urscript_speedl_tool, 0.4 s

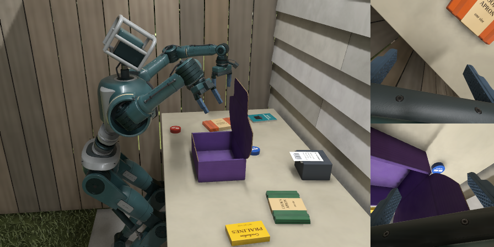R 121 553 1514, 50 82 -27, 59 -9 80, 110. L 196 576 1887, 0 100 0, -74 0 -67, 110. Base. Camera 1547, -1 39 92, 100 1 0

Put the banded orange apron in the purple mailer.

speedl(in_tool([0.044, 0.012, 0.017, 0.16, 0.05, 0.46]), a=5) # right
rq_move(93) # right
speedl(in_tool([0.037, 0.003, 0.019, 0.00, 0.00, 0.50]), a=5) # left
rq_move(93) # left
set_base([0.001, 0.000, 0.000])
